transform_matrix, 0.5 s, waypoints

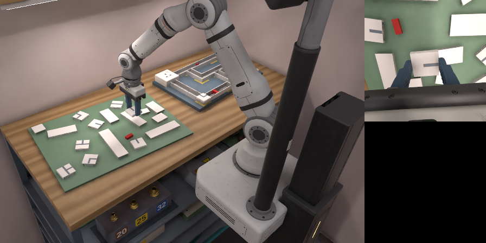R 553 172 966, 0 1 -100, 100 1 0, 48. Base. Camera -368 762 1744, 58 -54 -61, -66 -75 4
matrix: -0.008 1.000 -0.002 0.553 1.000 0.008 0.008 0.172 0.008 -0.002 -1.000 0.966; gripper: 0.048
base: 0.000 0.000 0.000

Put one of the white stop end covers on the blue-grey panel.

matrix: -0.458 0.889 -0.005 0.539 0.889 0.458 0.006 -0.036 0.008 -0.002 -1.000 0.967; gripper: 0.038
